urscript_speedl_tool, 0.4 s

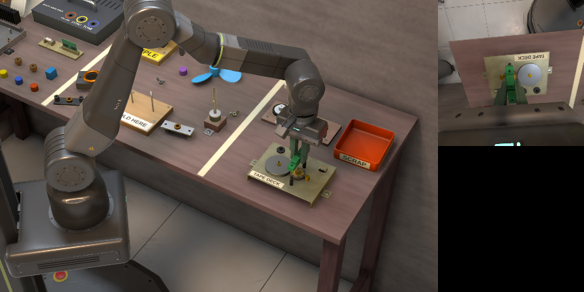R 166 1248 1231, 0 100 -1, -85 0 53, 15. Base. Camera 1341, -1 70 71, 100 2 0

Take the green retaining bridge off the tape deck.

speedl(in_tool([-0.025, 0.079, -0.001, 0.00, 0.00, 0.00]), a=5)
rq_move(255)
set_base([0.000, 0.000, 0.000])
